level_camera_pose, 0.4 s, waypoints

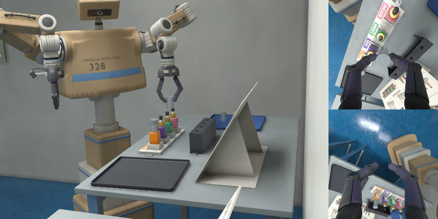R -438 286 1496, 0 100 0, -18 0 98, 23, tips 0 -20 146, 0 20 146. L 9 317 1647, 1 100 1, 97 -1 24, 26, tips 0 21 146, 0 -21 146. Base. Camera 1357, -1 21 98, 100 5 0
R391571624500600500482500598023t500500500i500500500 L502579662501600501597499524026t500500500i500500500 B500500500

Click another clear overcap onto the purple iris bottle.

R391572624500600500481500598023 L491583650500600500597500524011t500489496i500519493
